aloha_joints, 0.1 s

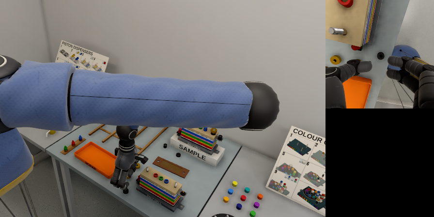R joints 87 52 -123 133 -63 -25 -25, 455 -273 72, -1 0 -100, -98 -18 1, 31, tips 0 -27 159, 15 25 160, -15 26 160. Torso joints 899. Base. Camera -131 -750 948, 72 41 -56, 54 -84 7
[1.516, 0.907, -2.154, 2.315, -1.107, -0.432, -0.435, 0.20, 0.000, -0.027, 0.159, 0.015, 0.025, 0.160, -0.015, 0.026, 0.160, 0.899, 0.000, 0.000, 0.000]

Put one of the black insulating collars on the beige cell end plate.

[1.491, 0.899, -2.157, 2.299, -1.094, -0.457, -0.452, 0.20, 0.000, -0.028, 0.158, 0.015, 0.025, 0.160, -0.015, 0.026, 0.160, 0.899, 0.000, 0.000, 0.000]
